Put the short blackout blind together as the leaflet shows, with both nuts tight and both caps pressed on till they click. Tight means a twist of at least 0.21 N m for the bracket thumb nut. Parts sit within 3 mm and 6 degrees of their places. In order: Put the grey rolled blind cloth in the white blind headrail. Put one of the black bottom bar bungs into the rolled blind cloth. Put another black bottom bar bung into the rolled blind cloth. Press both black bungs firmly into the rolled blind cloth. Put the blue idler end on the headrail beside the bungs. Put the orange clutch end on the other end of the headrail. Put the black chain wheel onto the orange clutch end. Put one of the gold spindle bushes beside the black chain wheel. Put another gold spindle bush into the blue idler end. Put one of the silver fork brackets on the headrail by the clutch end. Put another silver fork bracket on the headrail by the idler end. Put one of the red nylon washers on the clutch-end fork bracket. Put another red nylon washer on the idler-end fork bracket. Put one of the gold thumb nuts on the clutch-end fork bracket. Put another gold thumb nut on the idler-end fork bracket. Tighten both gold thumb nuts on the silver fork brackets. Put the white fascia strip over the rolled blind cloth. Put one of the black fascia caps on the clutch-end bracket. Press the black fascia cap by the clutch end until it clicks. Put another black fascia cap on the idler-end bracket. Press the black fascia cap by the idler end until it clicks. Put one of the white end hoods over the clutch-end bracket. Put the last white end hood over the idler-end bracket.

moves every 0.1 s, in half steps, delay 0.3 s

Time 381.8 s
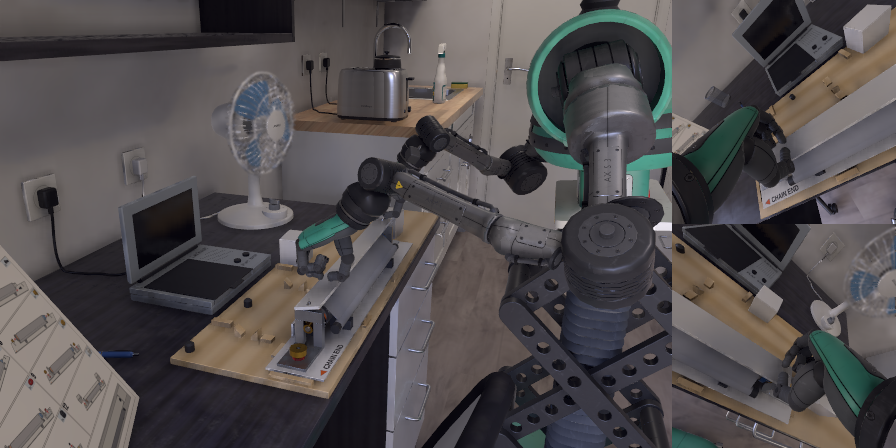C519 R522604548501600498406501534000t517534606i519556608m506543574r490540566l478539559e610586588 L492604467500600500594500465000t517466606i519445608m507457574r490459566l479461559e574564398

Rt500493501i498512500 Lt500508501i498487500
Lt500508501i499489500
Rt500495500 Lt500505500
hold
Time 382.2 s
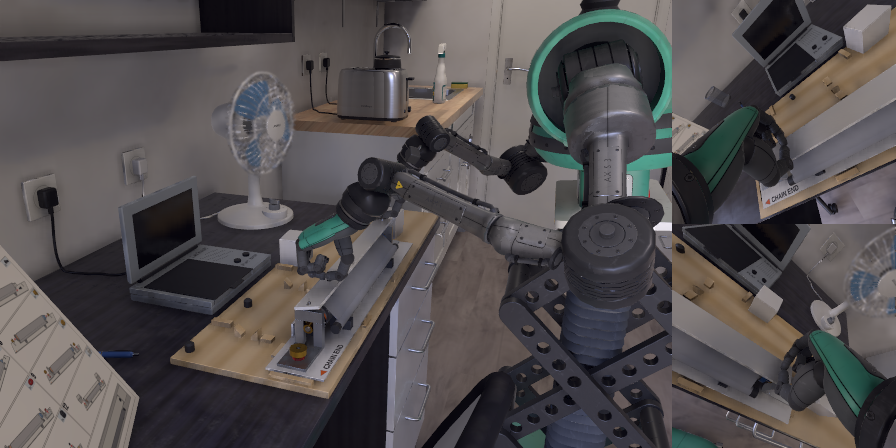C519 R522604548501600498406501534000t517537606i519553608m506543574r490540566l478539559e610586588 L492604467500600500594500465000t517463606i519447608m507457574r490459566l479461559e574564398

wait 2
R502502500 L500502500
R502506500 L502508500
R502510500 L502512500
R502514500 L502514500
